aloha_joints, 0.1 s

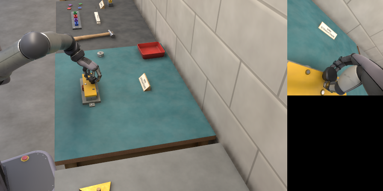R joints 140 42 41 125 78 77 -64, 457 -171 69, -1 -1 -100, 74 -67 -1, 31, tips 11 16 104, 20 60 105, 5 59 105, -8 35 48. Torso joints 691. Base. Camera 137 -1276 830, 37 70 -60, 89 -46 1
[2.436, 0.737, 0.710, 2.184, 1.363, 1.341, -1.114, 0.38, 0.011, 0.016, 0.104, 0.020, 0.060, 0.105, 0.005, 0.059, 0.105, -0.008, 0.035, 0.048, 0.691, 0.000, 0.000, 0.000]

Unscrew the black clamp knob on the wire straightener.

[2.527, 1.002, 0.627, 2.274, 1.214, 1.016, -1.745, 0.20, 0.016, 0.037, 0.099, 0.019, 0.047, 0.102, 0.005, 0.049, 0.101, -0.009, 0.036, 0.047, 0.692, 0.000, 0.000, 0.000]
